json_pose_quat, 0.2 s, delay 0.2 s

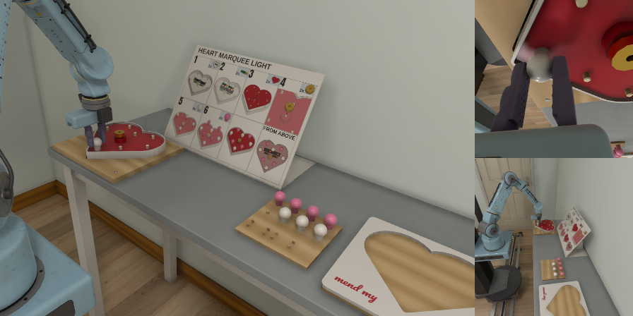R 456 244 857, 0 -1 -100, 100 -3 0, 24. Base. Camera -73 -570 1303, 73 50 -47, 60 -80 6
{"arm": {"position": [0.456, 0.244, 0.857], "rotation": [0.002, 0.717, 0.697, -0.003], "gripper": 0.024}, "base": [0.000, 0.000, 0.000]}

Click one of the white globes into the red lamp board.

{"arm": {"position": [0.455, 0.244, 0.861], "rotation": [0.005, 0.717, 0.697, -0.003], "gripper": 0.000}}
